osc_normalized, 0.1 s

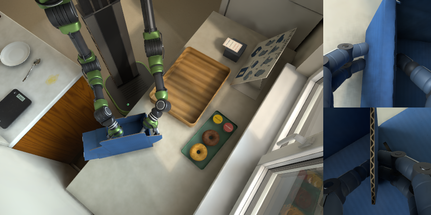R 598 -370 825, 37 -40 -84, -74 -67 0, 0, tips 0 -8 145, 12 7 145, -12 5 146. L 683 -180 835, 46 -42 -78, -38 -89 25, 32, tips 0 31 144, 12 -18 144, -12 -20 144. Base. Camera 999 -258 2120, -32 18 -93, 56 83 -3

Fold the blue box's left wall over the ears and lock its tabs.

[0.000, 0.000, 0.000, 0.000, 0.000, 0.000, 1.00, 0.000, 0.000, 0.000, 0.000, 0.000, 0.000, 0.000, 0.000, 0.000, -0.004, -0.010, 0.001, 0.061, -0.026, -0.004, 0.74, 0.000, 0.000, 0.000, 0.000, 0.007, -0.001, 0.000, 0.008, -0.001, 0.000, 0.000, 0.000]
